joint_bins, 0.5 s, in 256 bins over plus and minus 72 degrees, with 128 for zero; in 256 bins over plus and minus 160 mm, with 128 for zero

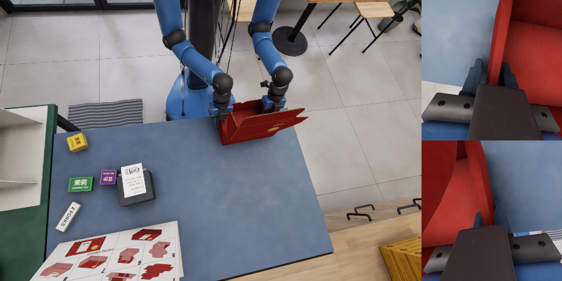R joints -27 5 101 -9 -88 25, 500 -37 24, 34 1 -94, 2 -100 0, 13. L joints -3 -2 110 -1 -88 3, 496 202 26, 34 1 -94, 1 -100 0, 34. Torso joints 691. Base. Camera 821 -233 843, -29 17 -94, 19 98 11

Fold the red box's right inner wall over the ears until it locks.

128 128 128 128 128 128 10 128 126 140 129 118 126 93 128 128 128 128
